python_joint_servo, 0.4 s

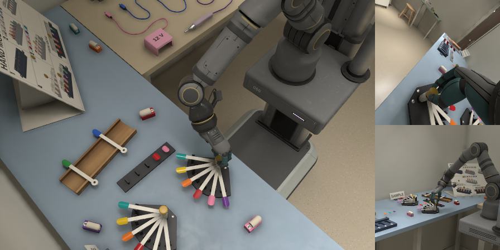R joints 9 29 -4 106 51 59 -122, 462 33 871, -1 6 -100, 22 97 5, 12, tips 12 26 104, 17 52 105, 2 50 105. Torso joints 514. Base. Camera 848 254 1717, -40 -35 -84, -67 74 1
arm.servo_j([0.156, 0.509, -0.063, 1.843, 0.893, 1.026, -2.131])
arm.gripper.move(0.012)
arm.move_thumb(0.012, 0.026, 0.104)
arm.move_index(0.017, 0.052, 0.105)
arm.move_middle(0.002, 0.050, 0.105)
torso.move(0.514)
base.move(0.000, 0.000, 0.000)

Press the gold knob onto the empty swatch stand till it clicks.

arm.servo_j([0.162, 0.535, -0.058, 1.845, 0.905, 1.008, -2.156])
arm.gripper.move(0.000)
arm.move_thumb(0.017, 0.059, 0.088)
arm.move_index(0.016, 0.028, 0.094)
arm.move_middle(0.004, 0.040, 0.100)
